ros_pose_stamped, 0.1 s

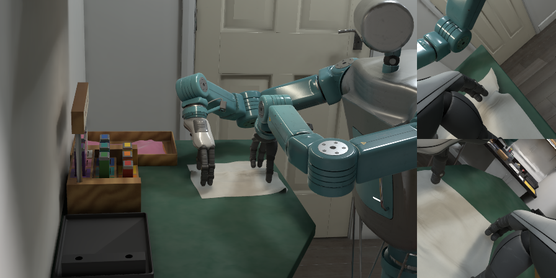R 583 -98 825, 0 0 -100, 3 100 0, 88, tips 15 -5 124, 21 98 125, 4 98 125. L 426 -89 827, 0 0 -100, 3 100 0, 88, tips 15 5 124, 22 -99 126, 4 -98 126. Base. Camera 945 1324 1416, -24 -92 -32, -97 24 4
right_pose: {position: {x: 0.5827, y: -0.0981, z: 0.8254}, orientation: {x: -0.017, y: -1.000, z: 0.000, w: 0.000}}
right_gripper: {position: 0.0880}
right_thumb: {thumb_x: 0.0148, thumb_y: -0.0047, thumb_z: 0.1242}
right_index: {index_x: 0.0212, index_y: 0.0983, index_z: 0.1253}
right_middle: {middle_x: 0.0039, middle_y: 0.0983, middle_z: 0.1254}
left_pose: {position: {x: 0.4262, y: -0.0892, z: 0.8271}, orientation: {x: 0.017, y: 1.000, z: 0.000, w: 0.000}}
left_gripper: {position: 0.0881}
left_thumb: {thumb_x: 0.0150, thumb_y: 0.0047, thumb_z: 0.1244}
left_index: {index_x: 0.0215, index_y: -0.0985, index_z: 0.1256}
left_middle: {middle_x: 0.0041, middle_y: -0.0984, middle_z: 0.1256}
base: {forward: 0.0000, left: 0.0000, turn_left: 0.000}

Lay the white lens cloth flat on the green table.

right_pose: {position: {x: 0.5817, y: -0.0983, z: 0.8194}, orientation: {x: -0.017, y: -1.000, z: 0.000, w: 0.000}}
right_gripper: {position: 0.0881}
right_thumb: {thumb_x: 0.0153, thumb_y: -0.0050, thumb_z: 0.1239}
right_index: {index_x: 0.0212, index_y: 0.0985, index_z: 0.1252}
right_middle: {middle_x: 0.0039, middle_y: 0.0985, middle_z: 0.1254}
left_pose: {position: {x: 0.4262, y: -0.0892, z: 0.8221}, orientation: {x: 0.017, y: 1.000, z: 0.000, w: 0.000}}
left_thumb: {thumb_x: 0.0146, thumb_y: 0.0040, thumb_z: 0.1245}
left_index: {index_x: 0.0214, index_y: -0.0988, index_z: 0.1255}
left_middle: {middle_x: 0.0041, middle_y: -0.0984, middle_z: 0.1258}
base: {forward: 0.0001, left: 0.0000, turn_left: 0.000}
